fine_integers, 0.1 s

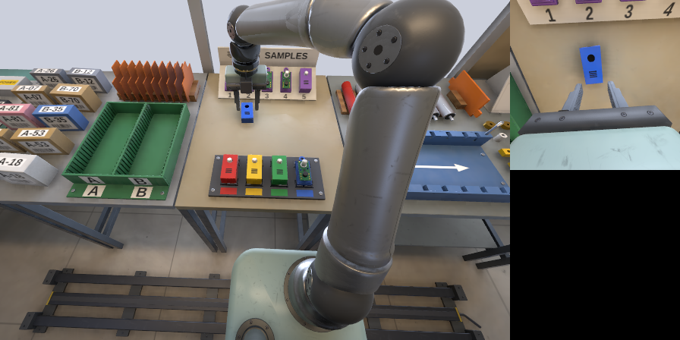R 530 202 66, -1 0 -100, 6 -100 0, 47. Camera 3 153 513, 54 3 -84, 5 -100 0
52962,20200,6601,31357,982,-100,4708

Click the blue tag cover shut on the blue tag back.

55378,20602,5550,31362,1132,38,4709
